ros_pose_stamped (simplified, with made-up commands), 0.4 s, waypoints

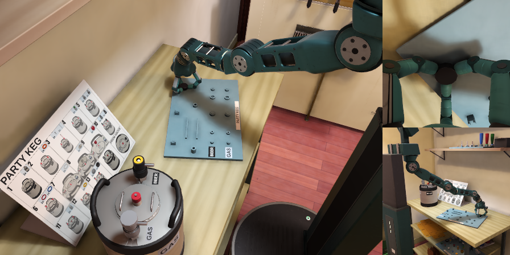R 561 -359 808, 0 0 -100, -63 77 0, 29, tips 0 -24 135, 20 11 135, -20 11 135. Base. Camera 321 665 1705, 14 -67 -73, -98 -20 0
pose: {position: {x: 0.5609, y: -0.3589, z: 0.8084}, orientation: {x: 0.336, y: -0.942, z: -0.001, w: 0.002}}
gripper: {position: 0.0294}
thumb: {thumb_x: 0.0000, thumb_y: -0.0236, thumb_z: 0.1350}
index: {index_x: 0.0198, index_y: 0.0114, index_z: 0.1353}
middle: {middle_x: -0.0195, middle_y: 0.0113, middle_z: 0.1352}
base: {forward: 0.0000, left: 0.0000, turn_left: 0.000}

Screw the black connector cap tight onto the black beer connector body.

pose: {position: {x: 0.5615, y: -0.3591, z: 0.9118}, orientation: {x: 0.336, y: -0.942, z: -0.001, w: 0.002}}
gripper: {position: 0.0145}
thumb: {thumb_x: 0.0000, thumb_y: -0.0170, thumb_z: 0.1311}
index: {index_x: 0.0084, index_y: 0.0050, index_z: 0.1285}
middle: {middle_x: -0.0088, middle_y: 0.0047, middle_z: 0.1285}
